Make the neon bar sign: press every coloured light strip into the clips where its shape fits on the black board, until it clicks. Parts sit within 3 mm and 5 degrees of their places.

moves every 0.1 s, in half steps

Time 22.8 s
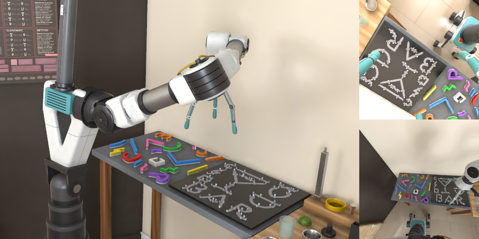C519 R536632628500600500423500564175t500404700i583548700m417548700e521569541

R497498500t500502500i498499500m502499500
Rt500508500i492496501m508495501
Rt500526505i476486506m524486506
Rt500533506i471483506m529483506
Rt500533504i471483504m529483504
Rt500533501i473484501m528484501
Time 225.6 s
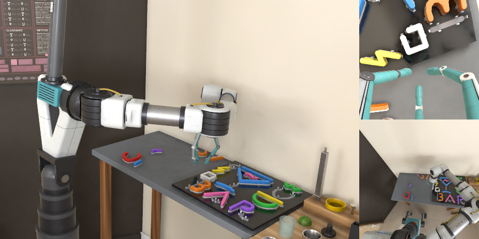C519 R529692684490600498402491517037t500475699i521512700m479512700e533616597

R379496622492552506500e501504628
R379496622492554506500e493502631
R380496621494554505500
R380498621494554505500
R379502620491552504500
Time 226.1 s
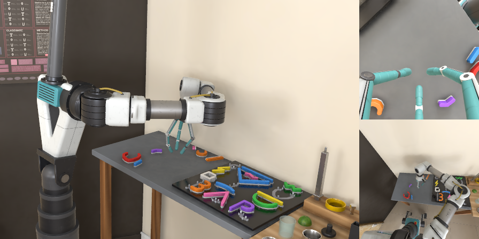C519 R504692710486599497416490553037t500475699i521512700m479512700e532616625

R379506620491552504500
R389512610491548504500
R406522592494540505500
R432528566497530502500
R459526539498518501500
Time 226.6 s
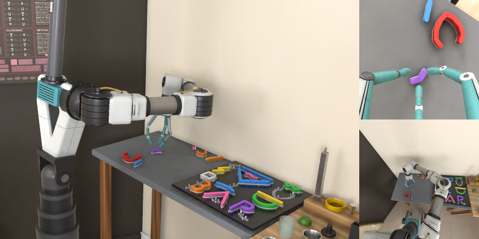C519 R483695732482598496437492577037t500475699i521512700m479512700e523620650

R478518518
hold
hold
hold
hold
hold
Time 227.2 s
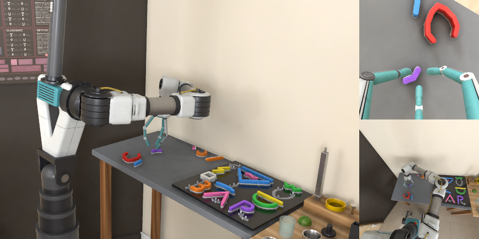C519 R481698734481598496440492580037t500475699i521512700m479512700e522621652

hold
R499500498
hold
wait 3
R498514501500502500500t500505500i495497500m504498500
R498528501
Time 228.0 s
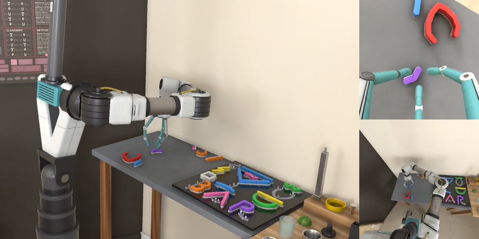C519 R481698734481598496440492580035t500476699i521512700m479512700e522621652

R498534501t500505500i495497500m505498500
R498526501500502500500t500505500i495497500m504497500
Ri495497500m504497500
Rt500505500i495497500m504497500
R497500500t500505500i495497500m505498500
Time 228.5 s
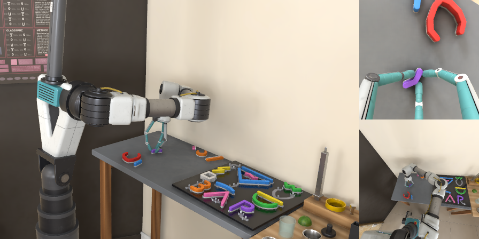C519 R481703734481598496441492581018t500484699i512507700m486508700e521624652

Rt500499500i499500500m505498500
Rt500503499i495497498m504497498
Rt500510496i487492494m511492495
Rt500518494i480488491m517488492
R497496500t500520492i482488491m518487491
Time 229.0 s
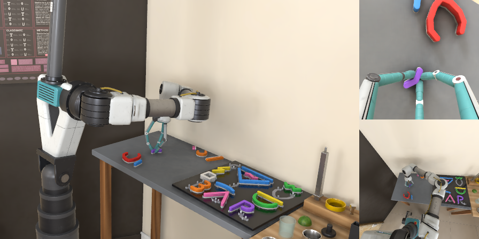C519 R481704734481598496441492581008t500486699i504506697m493506698e521624652

R497488500t500520493i488487494m515487493
R499476498i489486494m514487493
R505456489500496500500t500518494i490485494
R513440473500492500500m513486493
R534436438500480497500
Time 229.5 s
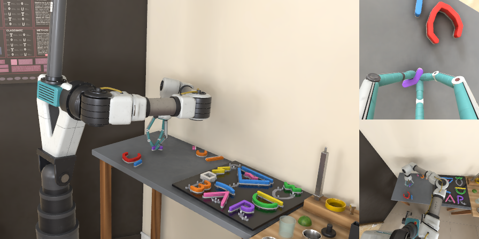C519 R482698733481598496440491580006t500486699i503505697m494505698e523621650

R556446403502470496500i491485494m512486493e541464411
R571466377502460496500
R578482362502456496500t500519493i491484494m511485493
R580492358502454496500
R580496358500454497500i492484494
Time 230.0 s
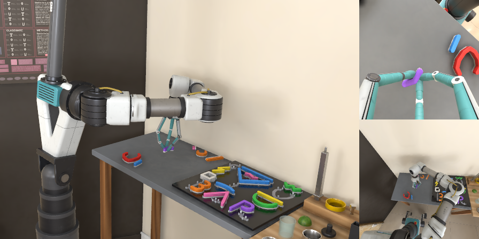C519 R496691708485599494421492561006t500485699i503505697m493504698e531616627

R580496358500454497500
R580498358500454497500i494484495m510486494
R580498358499454496500
R579498356498454497500
R580498358498454497500i495483495m509486494e483490361
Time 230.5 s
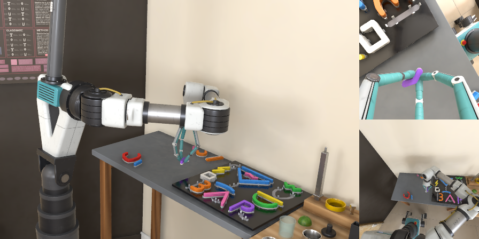C519 R514691678490599491405493532006t500485699i504504697m494504698e533616597

R580498358498454497500
R580498358499454498500t500521492m508485494
R580496358497454500500t500520493i484489492m517490492
R580496358496454498500
R580496358496454498500
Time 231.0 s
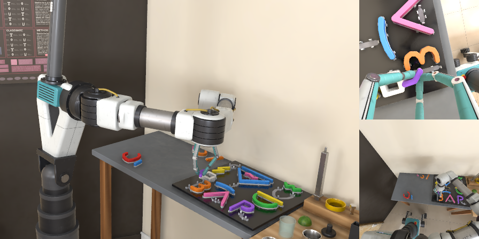C519 R531691648494599488400494499006t500486699i503505697m494505698e526614569

R580496358496454498500
R582496357496454498500
R582498357494454499500t500518494i485486492m516487492
R580498358494454499500
R580500358496454501500
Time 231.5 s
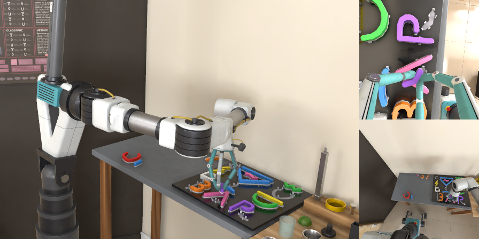C519 R549691618499599484406494467006t500486699i503505697m494505698e514614548

R578502362494454499500
R570506375494458499500
R559510393494464499500e466504460
R540512426496476501500e480506475
R524512455497486500500e491506487
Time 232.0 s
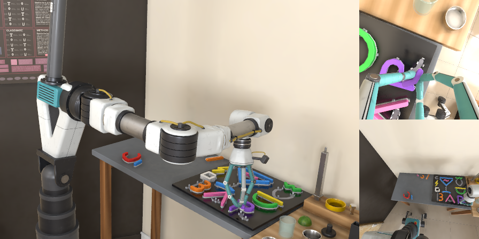C519 R563693593503598482418492443006t500486699i503505697m494505698e504615537

R509508481e496502495
R500502493499496498500e500500497
Ri486485492e502500499
hold
R498498501
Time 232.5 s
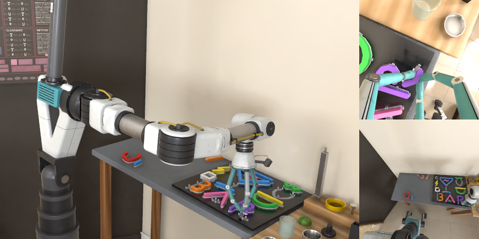C519 R565695590504598481420492440006t500485699i503505697m494505697e503615536

hold
R497498500499496496500
R497498500496490488500
R494502499497488485500
R496508501
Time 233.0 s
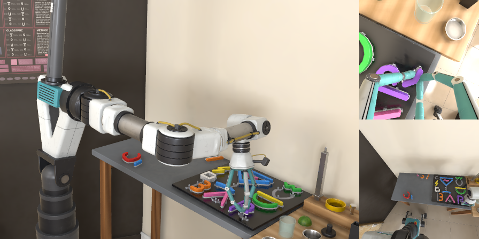C519 R565695590511597480423495437006t500485699i503505697m494505697e502615535

R496514501
R498518501499498498500
R497518500
R497514500m515486492
R497512500
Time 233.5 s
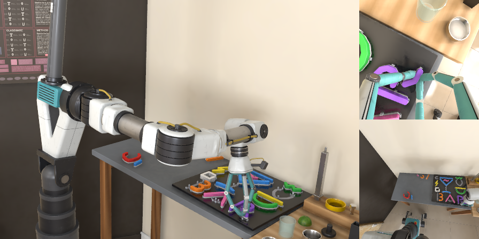C519 R565699590512597480424496436006t500485699i503505697m494505697e502615535

hold
R497504500i487485492
hold
hold
hold
R498498501t500509497i493492496m508493496
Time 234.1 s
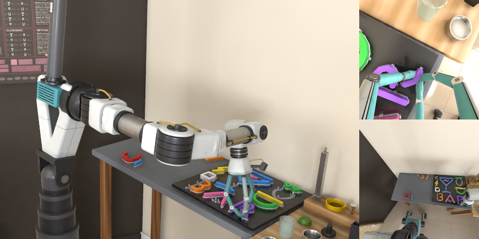C519 R565700590512597480424496436006t500485699i503505697m494505698e502615535

R498496501t500499500i500500501m500500501
Ri501500500m499500500
R498494501t500499500i502500500m499500500
R497490500t500498500i502500499m499500499
R497482500t500497500i503500500m498501500
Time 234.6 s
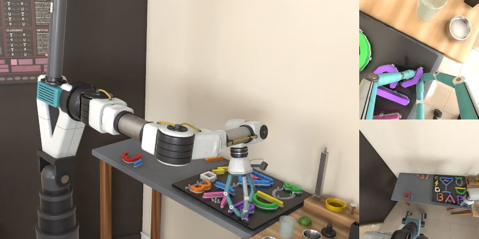C519 R565699590512597480424496436011t500482699i505507697m492506698e502615535

R497474500t500492500i514506501m489505500
R498468501502502499500i515506501m488505501
R501472502506508501500t500496500i511504501
R504480505510516500500m496502501
R509490506518528502500t500501500i501500501
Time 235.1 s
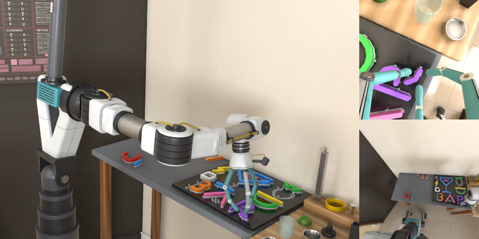C519 R566695591511598483420498440034t500475699i520512699m480512699e501614535

R511494509524536502500i501500501e494508492
R513496508528542504500
R514498509526544506500
R511500509524538505500
R509502509518530504500
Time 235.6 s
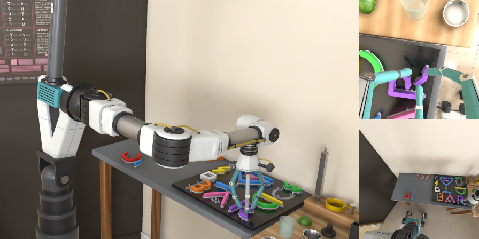C519 R569695594505600498406504465035t500476699i521512700m480512699e500615533

R504508505
R501512502
R497518500
R497520500
R497522500500500500500
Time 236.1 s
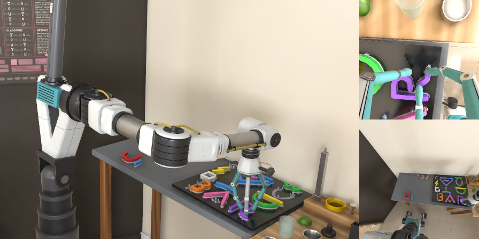C519 R569697594504600501405504470034t500476699i521511699m480512698e500615533

R497528500m499500501
hold
R499526498500500500500i499501502m498501502
hold
Ri498502503m497502503
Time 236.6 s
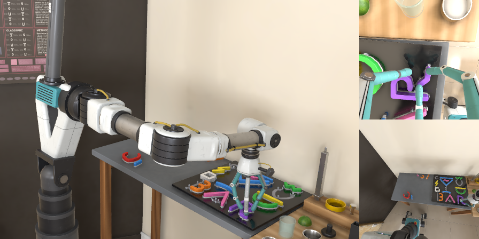C519 R569697595504600501405504471034t500476699i522511698m481511698e501615534

Rm496502503
Ri498503503
R499520498t500499500m495503503
R499510498i499503503m495503503
R488496511m494503503
R469480535500496500500i499503503m494503503
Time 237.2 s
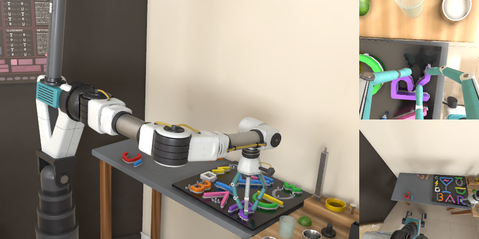C519 R569697595503600501405503470037t500475699i523511700m479512700e501615534

R441470572500494500500i499504502
R417470607502492499500m499500500
R398476628500490500500i500499498m503498498
R389486640500488500500i501498498
R387494641498488501500i501498499
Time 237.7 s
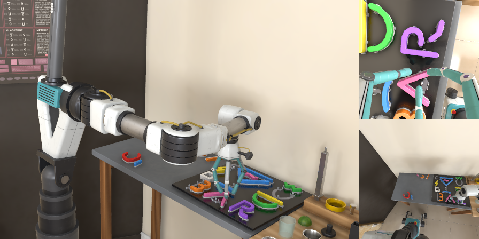C519 R551693619504600501407504464037t500475699i521513700m478513700e505615538

R387496641500488503500i501499500e563498570
R387498641500488503500e568496584
R388498643501488502500e570490600
R388498643501488502500
R389498640501488502500
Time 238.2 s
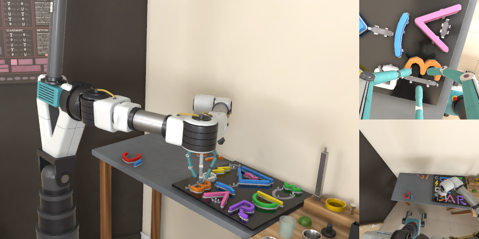C519 R529693648503600501410503456037t500475699i522513700m478512699e520614557

R386498639500488503500
R384498636500488503500e556496652
R380498634500488503500e546494659
R372496627501488502500e532494664
R362496617501488502500e521498662
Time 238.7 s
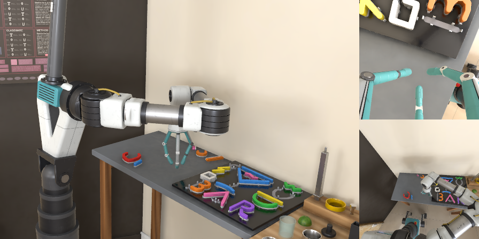C519 R505693677502600500414501449037t500475699i522513700m478512699e532612590

R354498606501490502500e508502665
R346498594501490502500e497504663
R342498585501490502500e484504665
R339500577501488502500e471506664
R338506573500488503500e458510664
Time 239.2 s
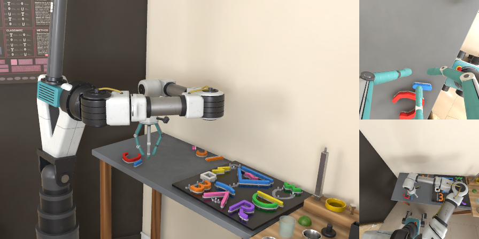C519 R473693696501600500418501442037t500475699i522513700m478512699e531612627

R349514565500490503500e449514651
R371524554501492502500
R405528539501494502500
R442526522
R473518510
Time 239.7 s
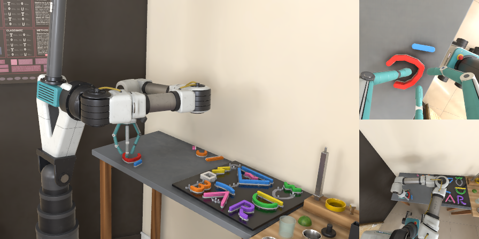C519 R452698706500600500421500438037t500475699i522513700m478512699e522616652

R490510503
hold
hold
hold
R496514498500498500500t500502500i497498500m502499500
R495526496t500504500i495497500m504498500
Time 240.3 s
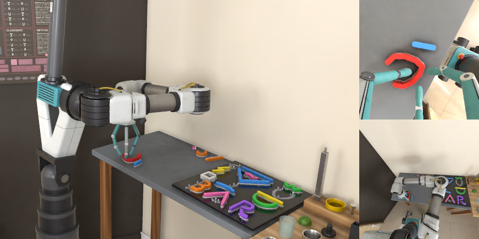C519 R451699706500600500422500438036t500476699i521512700m478512699e522617653

R495530496t500504500m504498500
R496522498t500504500i495497500m504498500
R497512500t500504500i495497500m504498500
Rt500504500i495497500m504498500
Rt500504500i495497500m504498500
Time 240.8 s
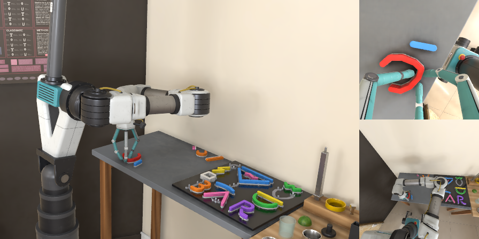C519 R451704705500600500422500437021t500483699i513508700m485509699e521620653

R497500500t500504500i495497500m504498500
Rt500504500i495497500m504498500
Rt500499500i499499499m504497500
Rt500499500m504497500
R497498500t500501500i498498499m500499500
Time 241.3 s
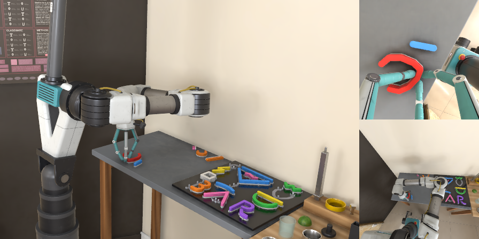C519 R451704705500600500422500437013t500484700i510506700m490506700e521620653

R497488500t500509498i490494497m507496497
R497476500t500516495i482489493m514492493
R502454499t500520492i478486489m521488489
R511438495i482485490m517488491
R544428483500506497500i484484491m516488493
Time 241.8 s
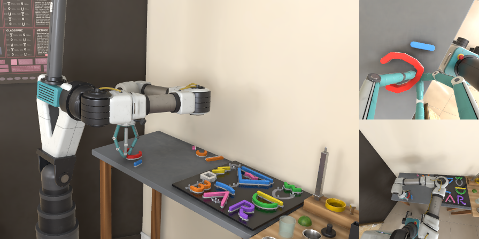C519 R451698705500600500422500437006t500487699i504506698m494505697e522617652

R581432466499510498500t500517494m515487493
R618448449500516500500i485483491
R642468437500518500500e553482341
R653484431500520500500e544490330
R654492430499520498500i485483491m514487493e531496334
